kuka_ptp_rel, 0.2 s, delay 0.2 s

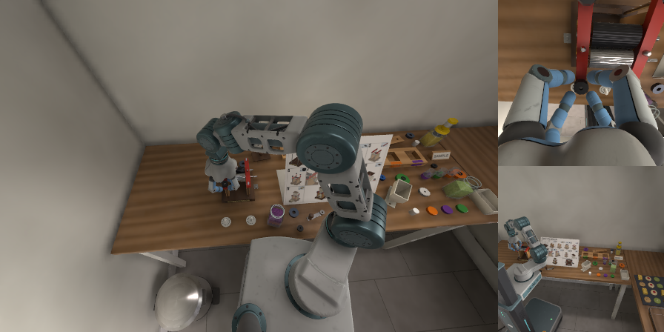R joints 26 -99 28 92 0 60 -170, 333 329 159, 0 0 -100, -46 -89 0, 35, tips 0 -27 157, 27 0 157, 0 26 157, -27 0 158. Torso joints 586. Base. Head 10 55. Camera 11 176 767, 56 10 -82, 17 -98 0

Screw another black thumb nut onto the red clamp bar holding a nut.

GRIP(25.9)
SET_thumb({thumb_x 0.0, thumb_y 4.2, thumb_z 0.6})
SET_index({index_x -4.7, index_y 0.0, index_z -0.2})
SET_middle({middle_x 0.0, middle_y -5.4, middle_z -0.1})
SET_ring({ring_x 5.3, ring_y 0.0, ring_z 0.8})
